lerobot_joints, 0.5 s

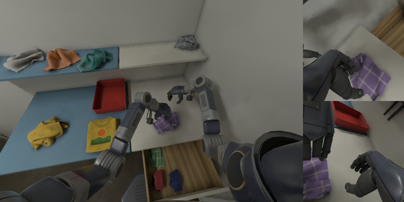R joints 33 34 -22 71 47 -84 -58, 556 -250 877, 0 5 -100, 65 76 3, 40, tips 15 19 124, 21 74 125, 4 74 125, -12 75 121, -28 76 109. L joints -32 34 -1 66 32 -78 -65, 447 -151 858, 8 -2 -100, 11 99 -1, 42, tips 13 -3 124, 21 -60 125, 4 -60 125, -12 -60 122, -28 -83 109. Torso joints 637. Base. Head -10 52. Camera 112 -19 1491, 60 -10 -79, -17 -98 0
{"right_j1.pos": 32.6, "right_j2.pos": 34.1, "right_j3.pos": -22.1, "right_j4.pos": 70.8, "right_j5.pos": 46.7, "right_j6.pos": -83.5, "right_j7.pos": -58.3, "right_grip.pos": 42, "right_thumb_x.pos": 14.9, "right_thumb_y.pos": 19.2, "right_thumb_z.pos": 124.1, "right_index_x.pos": 20.9, "right_index_y.pos": 74.2, "right_index_z.pos": 125.5, "right_middle_x.pos": 4.0, "right_middle_y.pos": 74.2, "right_middle_z.pos": 125.2, "right_ring_x.pos": -12.3, "right_ring_y.pos": 74.8, "right_ring_z.pos": 121.3, "right_little_x.pos": -27.6, "right_little_y.pos": 76.5, "right_little_z.pos": 109.4, "left_j1.pos": -32.4, "left_j2.pos": 34.0, "left_j3.pos": -0.9, "left_j4.pos": 65.5, "left_j5.pos": 32.1, "left_j6.pos": -78.2, "left_j7.pos": -65.0, "left_grip.pos": 44, "left_thumb_x.pos": 12.6, "left_thumb_y.pos": -3.1, "left_thumb_z.pos": 124.0, "left_index_x.pos": 21.1, "left_index_y.pos": -59.7, "left_index_z.pos": 125.2, "left_middle_x.pos": 3.7, "left_middle_y.pos": -59.9, "left_middle_z.pos": 125.4, "left_ring_x.pos": -12.3, "left_ring_y.pos": -59.8, "left_ring_z.pos": 121.8, "left_little_x.pos": -27.5, "left_little_y.pos": -82.7, "left_little_z.pos": 109.1, "t1.pos": 636.7, "forward.pos": 0.0, "left.pos": 0.0, "turn_left.pos": 0.0, "pan.pos": -10.0, "tilt.pos": 51.9}

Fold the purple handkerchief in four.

{"right_j1.pos": 32.6, "right_j2.pos": 34.1, "right_j3.pos": -22.1, "right_j4.pos": 70.8, "right_j5.pos": 46.7, "right_j6.pos": -83.5, "right_j7.pos": -58.3, "right_grip.pos": 41, "right_thumb_x.pos": 14.8, "right_thumb_y.pos": 19.2, "right_thumb_z.pos": 124.2, "right_index_x.pos": 20.9, "right_index_y.pos": 74.0, "right_index_z.pos": 125.4, "right_middle_x.pos": 4.1, "right_middle_y.pos": 74.2, "right_middle_z.pos": 125.1, "right_ring_x.pos": -12.2, "right_ring_y.pos": 74.9, "right_ring_z.pos": 121.3, "right_little_x.pos": -27.8, "right_little_y.pos": 77.1, "right_little_z.pos": 108.8, "left_j1.pos": -34.4, "left_j2.pos": 38.1, "left_j3.pos": -0.4, "left_j4.pos": 53.8, "left_j5.pos": 32.9, "left_j6.pos": -71.9, "left_j7.pos": -63.9, "left_grip.pos": 44, "left_thumb_x.pos": 12.1, "left_thumb_y.pos": -3.1, "left_thumb_z.pos": 123.7, "left_index_x.pos": 20.5, "left_index_y.pos": -59.9, "left_index_z.pos": 125.1, "left_middle_x.pos": 3.7, "left_middle_y.pos": -59.1, "left_middle_z.pos": 125.1, "left_ring_x.pos": -12.2, "left_ring_y.pos": -59.7, "left_ring_z.pos": 121.7, "left_little_x.pos": -27.4, "left_little_y.pos": -82.5, "left_little_z.pos": 109.0, "t1.pos": 636.7, "forward.pos": -0.1, "left.pos": 0.0, "turn_left.pos": 0.0, "pan.pos": -10.0, "tilt.pos": 51.9}
